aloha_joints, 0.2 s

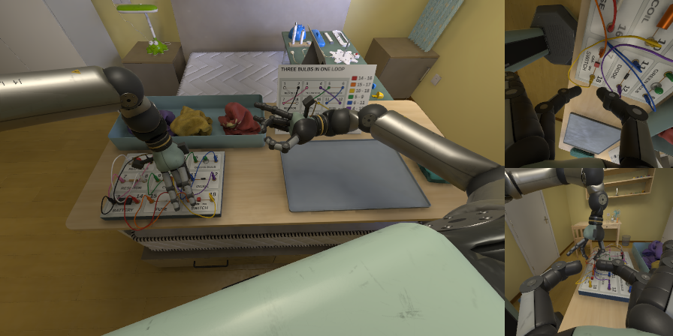R joints 17 66 -24 109 -34 52 140, 476 -173 305, 7 100 0, 100 -7 1, 18, tips 0 -19 129, 23 102 129, 0 17 130, -23 99 132. L joints 104 23 -112 96 -67 24 -20, 494 65 169, -19 -15 -97, 98 -9 -18, 22, tips 0 21 145, 23 -101 131, 0 -19 146, -23 -103 129. Torso joints 768. Base. Head -19 54. Camera 124 -25 685, 55 -19 -81, -32 -95 0
[1.816, 0.399, -1.959, 1.682, -1.164, 0.420, -0.353, 0.18, 0.000, 0.021, 0.145, 0.023, -0.101, 0.131, 0.000, -0.019, 0.146, -0.023, -0.103, 0.129, 0.296, 1.160, -0.423, 1.895, -0.601, 0.905, 2.452, 0.14, 0.000, -0.019, 0.129, 0.023, 0.102, 0.129, 0.000, 0.017, 0.130, -0.023, 0.099, 0.132, 0.768, 0.000, 0.000, 0.000, -0.323, 0.944]

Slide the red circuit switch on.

[1.815, 0.306, -2.038, 1.573, -1.215, 0.542, -0.602, 0.18, 0.000, 0.021, 0.145, 0.023, -0.103, 0.128, 0.000, -0.019, 0.146, -0.023, -0.103, 0.129, 0.296, 1.160, -0.422, 1.895, -0.600, 0.904, 2.453, 0.14, 0.000, -0.019, 0.129, 0.023, 0.102, 0.129, 0.000, 0.017, 0.130, -0.023, 0.103, 0.129, 0.768, 0.000, 0.000, 0.000, -0.321, 0.944]
